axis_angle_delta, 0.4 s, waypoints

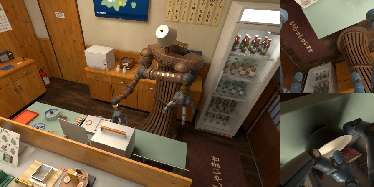R 673 -5 51, 25 62 -75, 29 69 66, 0, tips 0 34 122, 59 -1 181, 0 33 179, -59 -1 181. L 485 520 542, -1 0 -100, 77 -64 0, 195, tips 0 110 179, 110 0 179, 0 -110 179, -110 0 179. Base. Camera 1279 912 1319, -56 -58 -60, -74 68 3

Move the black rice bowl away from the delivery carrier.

right position: -0.1 0.0 4.4; rotation: 0.70 -0.70 0.15 0.1; thumb: 0.0 0.0 0.0; index: -1.2 0.1 -0.2; middle: 0.0 0.0 0.0; ring: 1.2 0.1 -0.2
left position: 0.0 0.0 0.0
base: 0.0 0.0 0.0
